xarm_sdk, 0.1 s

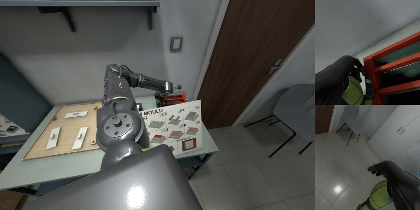R 331 -378 1210, 0 0 -100, 100 1 0, 96, tips 15 -12 123, 21 106 124, 4 106 125, -13 107 122, -28 104 102. L 342 634 879, -1 -3 -100, -3 -100 3, 13, tips 17 -27 107, 17 -66 108, 6 -43 69, -10 -41 60, -22 -39 54. Base. Head 66 43. Camera 55 76 1435, 30 67 -68, 91 -41 0
right.set_servo_cartesian([330.8, -378.2, 1210.3, 179.8, 0.0, 90.5])
right.set_gripper_position(850)
right.move_thumb(15.0, -12.1, 123.1)
right.move_index(21.1, 105.7, 124.2)
right.move_middle(4.0, 106.3, 125.3)
right.move_ring(-12.5, 106.7, 121.6)
right.move_little(-28.1, 104.4, 102.2)
left.set_servo_cartesian([341.8, 633.6, 878.8, 178.1, 0.4, -1.8])
left.set_gripper_position(116)
left.move_thumb(17.0, -26.7, 106.5)
left.move_index(17.2, -66.4, 108.2)
left.move_middle(6.5, -43.3, 68.9)
left.move_ring(-10.3, -41.4, 59.6)
left.move_little(-21.6, -39.4, 53.9)
base.move(0.0, 0.0, 0.0)
head.move(65.9, 43.1)

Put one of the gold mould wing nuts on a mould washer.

right.move_thumb(14.9, -12.0, 123.1)
left.set_servo_cartesian([341.8, 633.2, 880.8, 178.1, 0.4, -1.8])
left.set_gripper_position(103)
left.move_thumb(17.0, -28.5, 106.5)
left.move_index(17.5, -66.2, 107.5)
left.move_middle(6.5, -43.3, 73.8)
left.move_ring(-10.3, -41.4, 63.6)
left.move_little(-20.7, -39.6, 57.5)
